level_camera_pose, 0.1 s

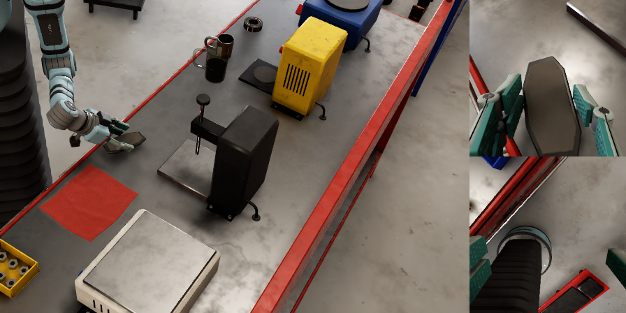R -659 1032 666, 0 100 0, -97 0 -26, 120. L -166 1210 1148, 61 69 38, 42 12 -90, 57. Camera 1259, 9 73 67, 99 -13 0
R335758417500600500403500474120 L459802537561569538542512410057

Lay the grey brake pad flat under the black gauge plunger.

R335758416 L461802536563568536538513409038
